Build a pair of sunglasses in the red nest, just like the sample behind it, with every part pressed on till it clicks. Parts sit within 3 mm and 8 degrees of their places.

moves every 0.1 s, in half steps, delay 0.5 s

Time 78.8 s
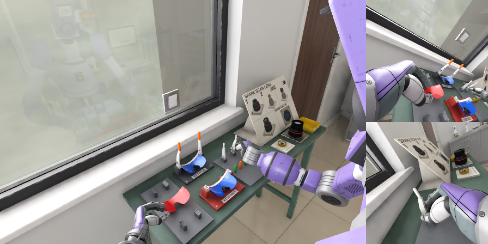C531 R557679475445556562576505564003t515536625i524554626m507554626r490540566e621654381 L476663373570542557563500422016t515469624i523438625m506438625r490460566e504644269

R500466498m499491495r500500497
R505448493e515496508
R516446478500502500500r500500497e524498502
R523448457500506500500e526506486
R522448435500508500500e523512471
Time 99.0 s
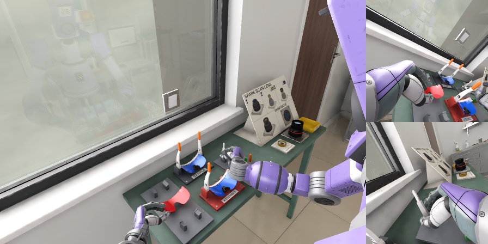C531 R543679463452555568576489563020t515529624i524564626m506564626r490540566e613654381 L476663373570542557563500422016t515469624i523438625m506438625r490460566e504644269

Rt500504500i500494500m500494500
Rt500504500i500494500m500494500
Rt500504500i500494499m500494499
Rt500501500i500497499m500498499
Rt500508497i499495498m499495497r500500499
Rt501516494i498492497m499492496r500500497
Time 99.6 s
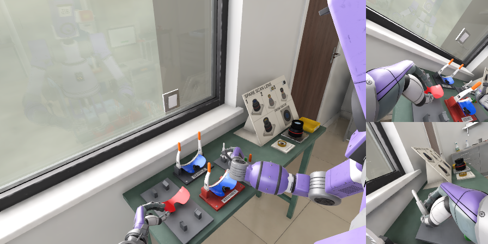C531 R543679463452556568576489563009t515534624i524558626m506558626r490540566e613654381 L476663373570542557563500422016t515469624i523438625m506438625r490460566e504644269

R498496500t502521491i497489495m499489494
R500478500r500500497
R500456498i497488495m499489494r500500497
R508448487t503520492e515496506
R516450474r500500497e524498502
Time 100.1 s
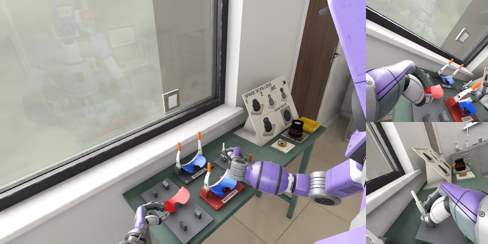C531 R543679463452556568577489563002t515537625i524553626m506554626r490540566e613654381 L476663373570542557563500422016t515469624i523438625m506438625r490460566e504644269

R527452454500502500500e530506490
R530454434500504500500i496490496r500501497e532512479
R515468415500504500500e515516468
R494480408e496518461
R481494414i497489495r500501498e483518463
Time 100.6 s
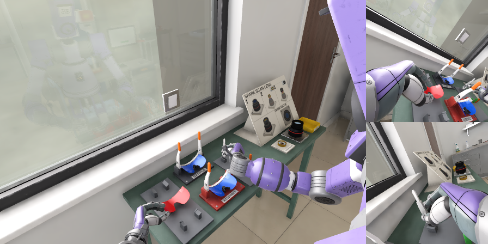C531 R544671462452556568576489563000t515538624i525552625m507553625r490540561e615653382 L476663373570542557563500422016t515469624i523438625m506438625r490460566e504644269

R477504426e481514467
R482514449
R486518474
R492516489
hold
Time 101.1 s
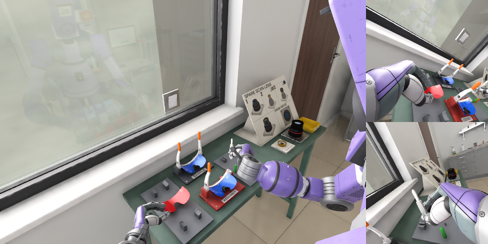C531 R548661444453556569578489562000t515538624i524553626m507553625r490541557e620657376 L476663373570542557563500422016t515469624i523438625m506438625r490460566e504644269

hold
hold
R502502500500504500500
R502502498498506502500
R500502498497506504500
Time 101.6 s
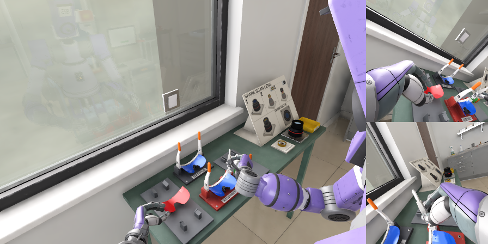C531 R543664432453556569578489562000t515538624i525552625m507553625r490542556e617659370 L476663373570542557563500422016t515469624i523438625m506438625r490460566e504644269

R500502500499506504500
hold
hold
hold
R500502500
R500504500498498500500
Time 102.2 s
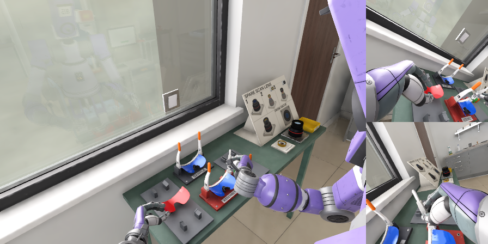C531 R544665431455556570580491559000t515538624i525552625m507553625r490542556e616659369 L476663373570542557563500422016t515469624i523438625m506438625r490460566e504644269

R500504500
R500504502
R500508500
R500508500
hold
Rt504521492r500501500
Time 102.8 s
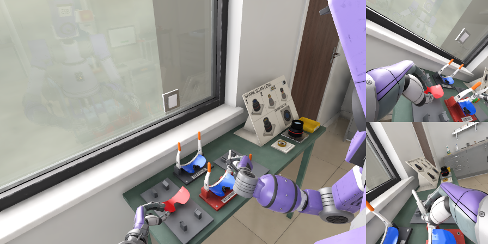C531 R544665432455556570581492558000t515538624i525552625m507553625r490542556e615659368 L476663373570542557563500422016t515469624i523438625m506438625r490460566e504644269

hold
hold
R500512500t505529486i495484493m498485492
R500524500t505531484i495483492m498484491
R500526500t505532484i494482492
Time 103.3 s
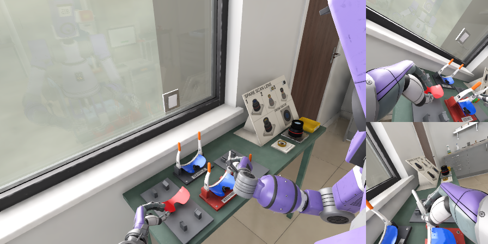C531 R544667432455556570581492559000t515538624i525552625m507553625r490542556e616660368 L476663373570542557563500422016t515469624i523438625m506438625r490460566e504644269

R500524498
R500524498t503530485
Rm497483491
Ri494482492
hold
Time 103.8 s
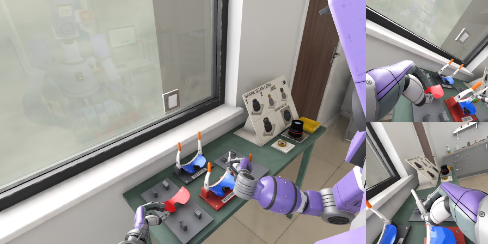C531 R544668432455555570581492558000t517539624i524553626m509553625r490543556e616660368 L476663373570542557563500422016t515469624i523438625m506438625r490460566e504644269

Rt499528486i493483492m499484491
R498508502t497526488i491485493m499486492
R500500500t497524489i491486494m500487493
R500496500t497523490i491487494m499488493e499498508
R500492502t497522490
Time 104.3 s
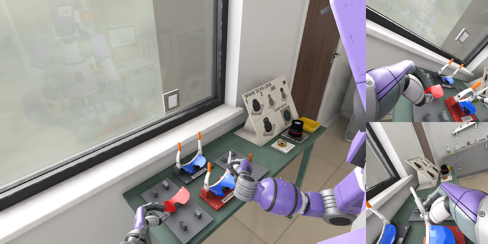C531 R544669432455554571581491558000t520539623i527553626m506553626r490543556e616660367 L476663372570542557563500422016t515469624i523438625m506438625r490460566e504644269

Rt498522491i495487494
Rt500521491i498488495m496489494
hold
hold
hold
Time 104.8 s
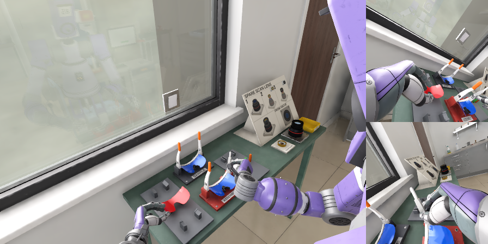C531 R544669431455556570581491559000t520539624i525553626m509553626r490543556e617660368 L476663373570542557563500422016t515469624i523438625m506438625r490460566e504644269

Rt501516494i498492497m499492495
R500502500t500505498i499497499m500497498
Rt500499500i500501500m500501500
Rt500499500i500501500
Rt500499500i500502500m500502500
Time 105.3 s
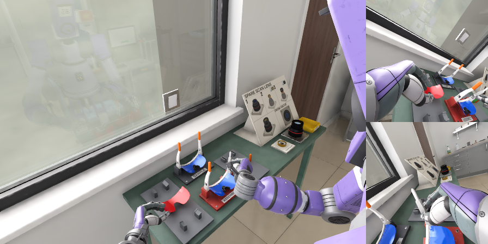C531 R544669432455556570581492559000t518538624i525553626m506553626r490543556e616660368 L476663373570542557563500422016t515469624i523438625m506438625r490460566e504644269

Rt500498500i500502500m500502500
Rt500495500i500507500m500507500r500499502
Rt498494500i499507500m500507500r500499505
R503498496t498496500r500497506
R505494491t498500500r500498507
R516484478r500499505
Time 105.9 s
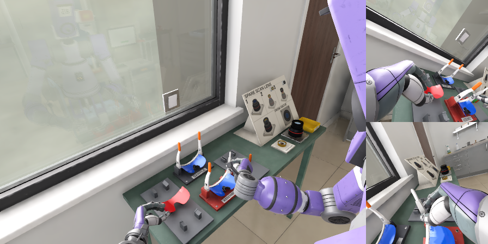C531 R544669432455556570581492559004t518536624i525555626m506555626r490543556e616660368 L476663373570542557563500422016t515469624i523438625m506438625r490460566e504644269

R529476472r500500504
R549484499501498504500
R565500534503496509500e578488516
R578512559504496511500e595478525
R579518567504496511500e596470523
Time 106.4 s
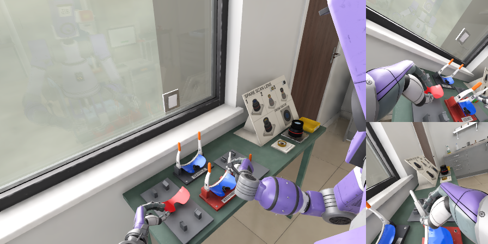C531 R545668430455556570581492559016t516531624i524562626m506562626r490540563e617660368 L476663373570542557563500422016t515469624i523438625m506438625r490460566e504644269

R579520567502496510500e590466518
R579524567503496509500e582462517
R575532566503496507500e569466511
R563536564501496506500e542484488
R537546548501498504500e507508471
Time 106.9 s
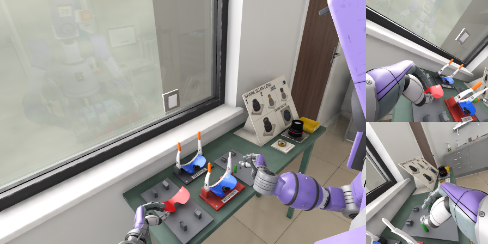C531 R561666436450551570579495561016t516532624i524562626m506563626r490540566e633658369 L476663373570542557563500422016t515469624i523438625m506438625r490460566e504644269

R508546528e478522470
R496532512e478518482
Re491508493
hold
hold
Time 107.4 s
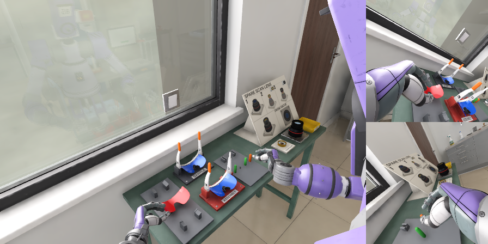C531 R580674454443546568577500564016t516532624i524562626m506563626r490540566e653650371 L476663373570543557563500422016t515469624i523438625m506438625r490460566e504644269

R491506509
R481514519
R478516523
R481514519498500500500
R490508511
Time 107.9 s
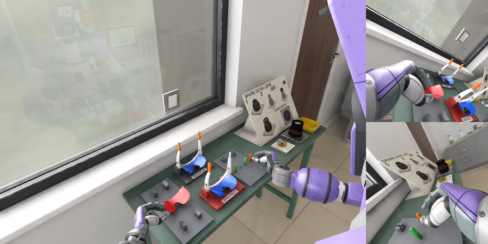C531 R580680456443545569577500564016t516532624i524562626m506563626r490540566e650653367 L476663373570542557563500422016t515469624i523438625m506438625r490460566e504644269

hold
hold
R500500500
Rt499502500i500495499m500496499
Rt499504500i500493499m500494499
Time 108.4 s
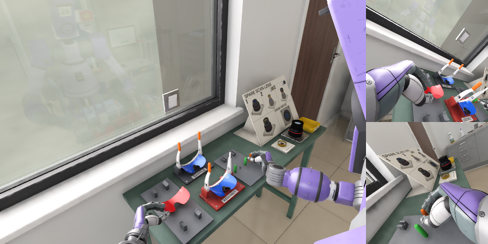C531 R575683461443546568577500564016t516532624i524562626m506563626r490540566e644654370 L476663373570542557563500422016t515469624i523438625m506438625r490460566e504644269

hold
Rt500504500i500495500m500495500
Rt500502500i500496500m500496500
Rt501500500i499500500m501500500
Rt501508497i499497498m500497498r500500499
Rt502517494i498494497m499494496r500500497
R500496500t502521492i498491496m499491495
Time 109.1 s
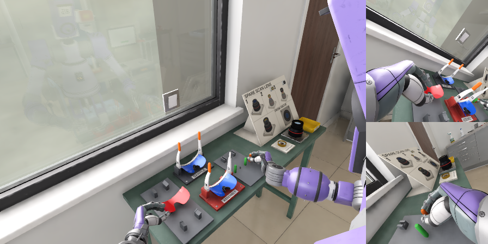C531 R575683461443546568577500564007t515535624i524556625m506558625r490540566e644654370 L476663373570542557563500422016t515469624i523438625m506438625r490460566e504644269

R498476500i498491496r500500497
R497452495i498490496m500491496r500500497e511492510
R486438484e505494509
R474436472r500500497e491502503
R460428459502502500500r500500497e478508501
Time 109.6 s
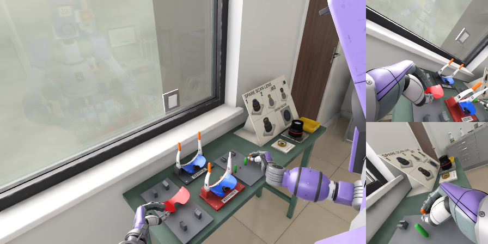C531 R575683461443546568577500564004t515537624i523555625m506556625r490540565e644654370 L476663373570542557563500422016t515469624i523438625m506438625r490460566e504644269

R453422450e465512501
R449418448502500498500r500501498e455514503
R449418448e445514504
R449418448502502498500e436512506
R446422445r500501499e426508507
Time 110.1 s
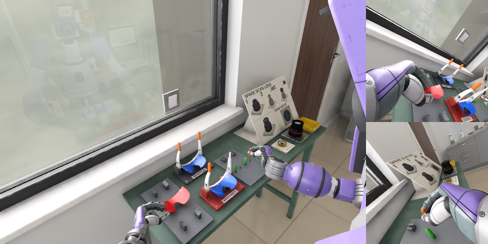C531 R573671457443546568577500564003t515537624i523555625m507556625r490540560e644654371 L476663373570542557563500422016t515469624i523438625m506438625r490460566e504644269

R438436440e417508501
R435454439e416508493
R441480448t502518493r499501499e433506488
R455498463e452508472
R475504480e474508474
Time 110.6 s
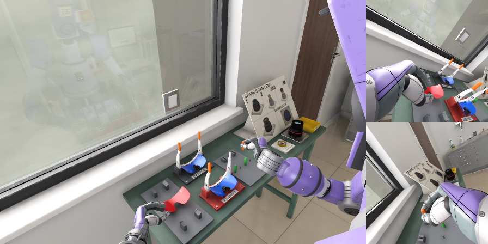C531 R559649444445546570578498563003t515537624i523555625m507556625r490541557e632657372 L476663373570542557563500422016t515469624i523438625m506438625r490460566e504644269

R491502493
hold
hold
R502504502495500503500
R502504502493502505500
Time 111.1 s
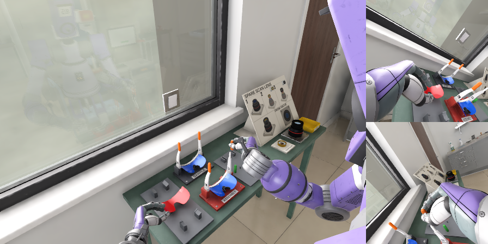C531 R544639429445546570578498562003t515537624i523555625m507556625r489543556e612659369 L476663373570542557563500422016t515469624i523438625m506438625r490460566e504644269

R502502502495502505500
R500500500498500502500
R500500500i499491497m499490495
hold
hold
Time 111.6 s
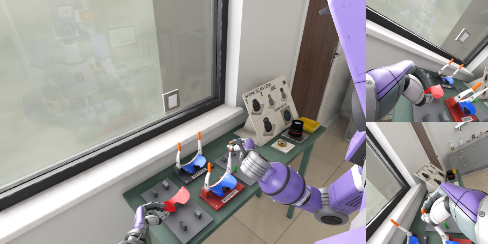C531 R543640429445546570578499563003t515537624i523555625m507556625r489543556e611660368 L476663373570542557563500422016t515469624i523438625m506438625r490460566e504644269

R500502500500502500500
R500504500498504502500
R500504500
R500504500
R500508500
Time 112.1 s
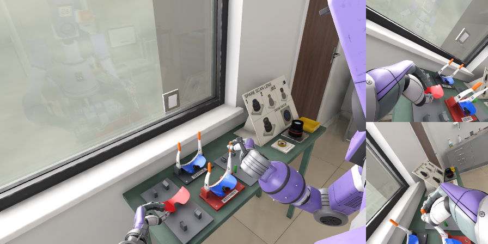C531 R543640429444546569578502562003t515537624i524555625m507556625r489543556e611660367 L476663373570542557563500422016t515469624i523438625m506438625r490460566e504644269

R500508500
hold
hold
hold
R500510500t503527488i496487494m498486492
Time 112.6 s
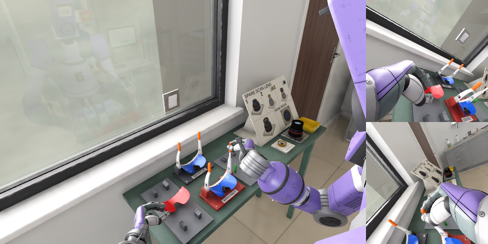C531 R543641429445547569579503561003t515537624i524555625m507556625r489543556e610660366 L476663373570542557563500422016t515469624i523438625m506438625r490460566e504644269

R500518500t504529486i496486493m498485491
R500520500t504530486i496484493m499484492
R500518498m500485492
R500520498m502486493
R500526498
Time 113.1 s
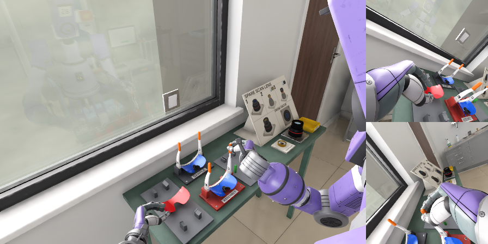C531 R543642429445547569579503561003t515537624i524555625m507556625r489543556e610660366 L476663373570542557563500422016t515469624i523438625m506438625r490460566e504644269

R498528500t503530485i498483492e512502500
R498526500
R498524500
R498528500
Rt503531484i503484493
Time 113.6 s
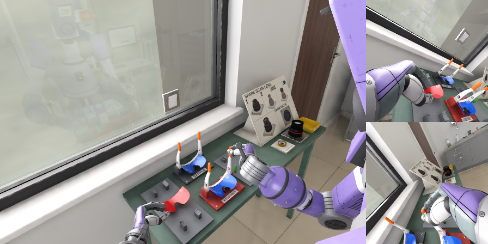C531 R543646429445546570579503561002t515537624i521554625m501554624r489543556e613660364 L476663372570542557563500422016t515469624i523438625m506438625r490460566e504644269

R498522502
hold
hold
R500510502t499529486i500484493m504488493
R502504500t498526488i500486494m504489494
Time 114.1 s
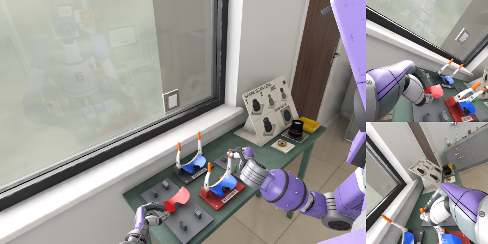C531 R544650429445545570579503561002t518537624i517554625m501554624r489543556e615661364 L476663372570542557563500422016t515469624i523438625m506438625r490460566e504644269

R500498500t497524490m504490495
R500494502t496523491i497487495
R500494502t496522491m501491496
Rt497522491i498488495m500492497
Rt496518493i498490496m499494498
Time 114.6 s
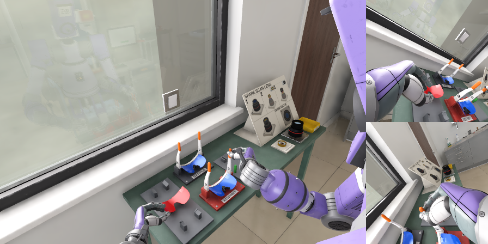C531 R544650428445546570579503561001t522538623i523555625m503554624r489543556e615661364 L476663372570542557563500422016t515469624i523438625m506438625r490460566e504644269

Rt496515495i498491497m500496499
Rt497511496i498494498m500497499
R500502500t499504499i500498499m500499500
R500504500t501500500i501500500m500501500
Rt500499500i500501500m500502500
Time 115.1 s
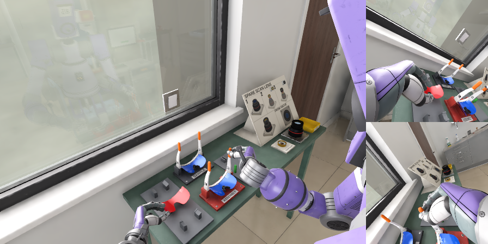C531 R544649429445547569579503561002t522537624i524555626m506554624r489543556e614661364 L476663373570542557563500422016t515469624i523438625m506438625r490460566e504644269

Rt500499500i500502500m500503500
Rt500498499i499503499m500503500
Rt499495499i500507499m500506500r500499502
Rt496492500i500509500m500509501r500499505
Rt495494500r501497506
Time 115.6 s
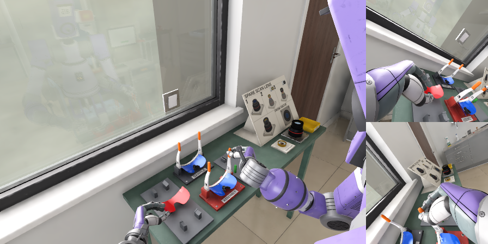C531 R544650429445547569579503561005t522535625i525556626m506554624r489543556e614661364 L476663373570542557563500422016t515469624i523438625m506438625r490460566e504644269

R502500498t495497500m500505501r501498506
R505496493t497499500r501499505
R518486478
R533480473500498498500t499500500r500500502e529502494
R553488498500488498500e567496510
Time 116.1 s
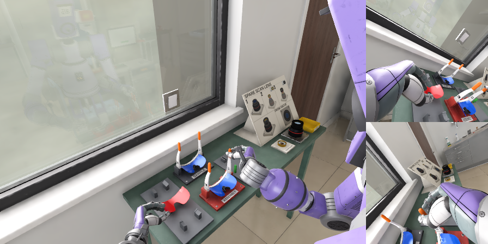C531 R544650429445547569579503561019t520529624i524564625m506563624r489542559e614661364 L476663373570542557563500422016t515469624i523438625m506438625r490460566e504644269

R570500533499478496500m500501500e605484526
R580508557497474493500r500500501e630468534
R583510565499470494500e644448537
R583512567499468494500e647430533
R577510565499470494500e631418526
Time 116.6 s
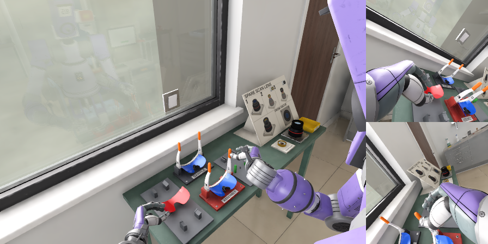C531 R549647424444547568578503562024t516527624i524566626m506566625r490540565e617661362 L476663373570542557563500422016t515469624i523438625m506438625r490460566e504644269

R563506552499478496500e599426517
R545506537498484498500
R523504520
hold
hold
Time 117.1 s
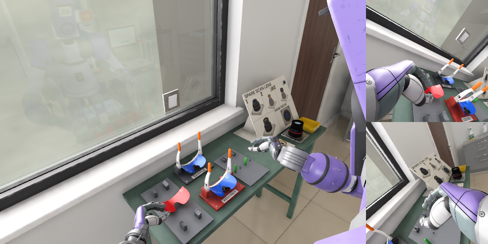C531 R570649439431551551559500581024t515527624i524566626m506567625r490540566e652650370 L476663373570542557563500422016t515469624i523438625m506438625r490460566e504644269

R500500500500500500500
hold
hold
R490492496502492490500t500502500i500496500m500498500
R481484493501482482500i499498500m500499500
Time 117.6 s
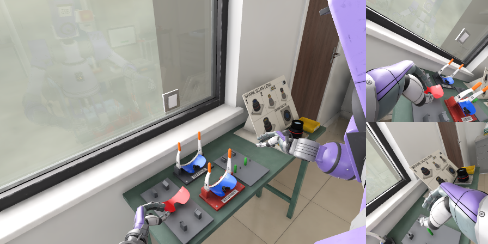C531 R578650446427553543551500586024t515527624i524566626m506567625r490540566e667638372 L476663373570542557563500422016t515469624i523438625m506438625r490460566e504644269

R471476491502472474500t500509498i499495499m500496499r500500498
R463470488503466466500t499500500i500499500m501500500r499500500e504428580
R460468486502464464500t500506499i500495499m500497499r500500499e497418587
R458468485502464464500t500497501i500501500m500499501r500500501e487414583
R458468485502464464500t500503499i500498499m500498499e478410580
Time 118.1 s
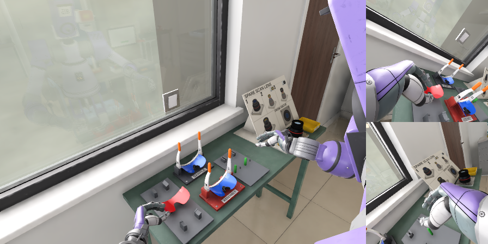C531 R576649445427556540547497588022t515528624i524565626m506566625r490540566e668637374 L476663373570542557563500422016t515469624i523438625m506438625r490460566e504644269

R456466485504462464500t501510497i499495498m500495498r500501498
R458474485502464464500t500498501i500501501m500500501r500500501e463432559
R459474488502466464500r500500501e451484541
R455478489501464466500e439528529
R448484486501462466500m500501500e425540527
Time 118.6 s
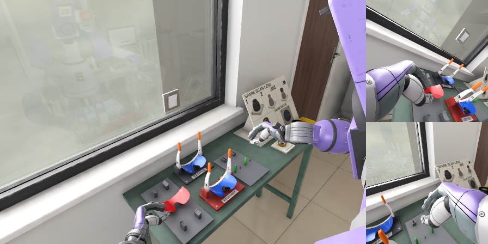C531 R566642441439577520514486598014t515533624i523561625m506563625r490540566e667619394 L476663373570542557563500422016t515469624i523438625m506438625r490460566e504644269

R445490487504462464500
R443494489504462464500
R439502487504462464500
R443506487503466468500
R457516491502474476500
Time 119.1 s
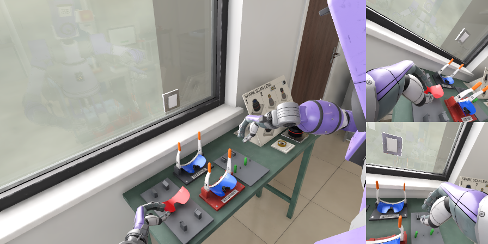C531 R556636437464593504476486596016t515531624i523562626m506562626r490540566e655609408 L476663373570543557563500422016t515469624i523438625m506438625r490460566e504644269

R475522494502484486500
R490516496
R498508500500498498500
hold
hold
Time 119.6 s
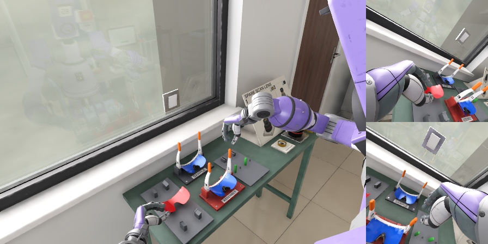C531 R541637433495600500443498582017t515531625i523562626m506563625r490540566e630616415 L476663373570542557563500422016t515469624i523438625m506438625r490460566e504644269

R498506502
R498512502500502502500
R498516500
R498514500
R498518500
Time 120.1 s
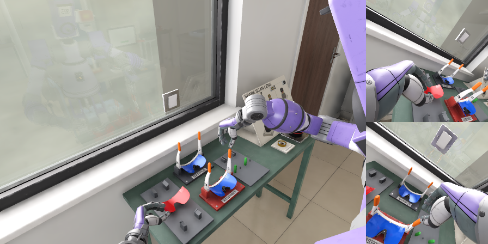C531 R540640433501600500439500579017t515531625i523562626m506563625r490540566e626617415 L476663373570542557563500422016t515469624i523438625m506438625r490460566e504644269

R500522500
hold
R500520500
hold
Rt501498501
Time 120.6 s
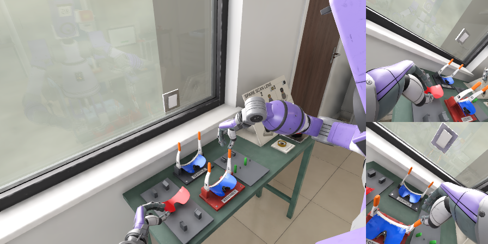C531 R539641433499600500439500579016t515531624i523562626m506563625r490540566e626618414 L476663372570542557563500422016t515469624i523438625m506438625r490460566e504644269

Rt501497501
R500512500
R500504500t502497501
R500492502
R502478500502500502500t502498501
R512464502501506506500t500500501
R523460506498514514500t499501500
R541474512496524524500
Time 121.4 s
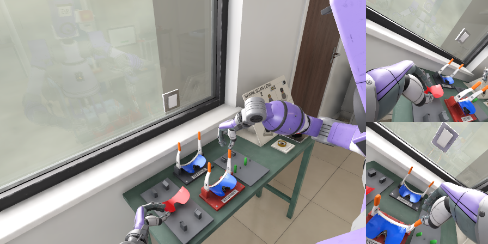C531 R539642433500600499439500579016t514531624i523562626m506563625r490540566e626619414 L476663372570542557563500422016t515469624i523438625m506438625r490460566e504644269

R556488515495532532500
R562496516494536536500
R560500515494536536500e603460477
R556504515494536536500
R552508514495534534500e590422478
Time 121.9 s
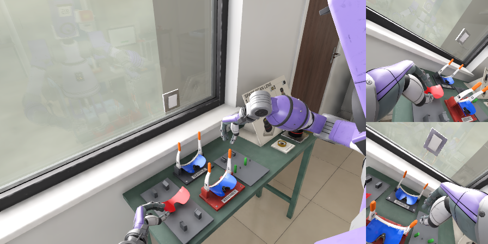C531 R542634434492600499445496584018t515530625i523562626m506563625r490540566e628617415 L476663373570542557563500422016t515469624i523438625m506438625r490460566e504644269

R543512511493528529500e564432480
R531514507494524523500e540482478
R527514506495522519500e530548466
R533516509494524523500e528586448
R541524510495530530500
